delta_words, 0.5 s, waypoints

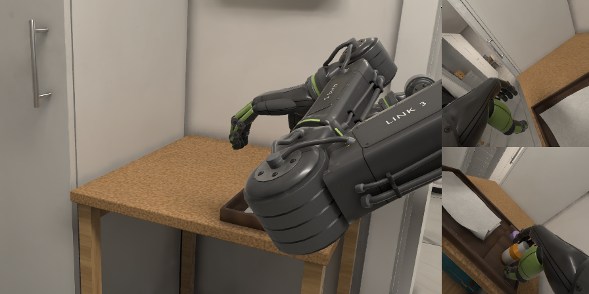R 296 331 1087, -22 97 11, -95 -24 21, 54, tips 15 11 124, 21 81 126, 4 80 126, -13 78 122, -27 78 110. L 83 238 796, -23 96 16, 87 28 -40, 60, tips 15 -9 125, 21 -85 126, 4 -84 125, -12 -84 122, -28 -87 109. Base. Camera 389, 1 29 96, 100 -5 0

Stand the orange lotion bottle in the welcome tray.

R up 12 open 3t500499500i500501500m500504500r500505500l500506499 L right 0 tipaway 0t500500500i500499500m500501500r500501500l500500500 B500500500
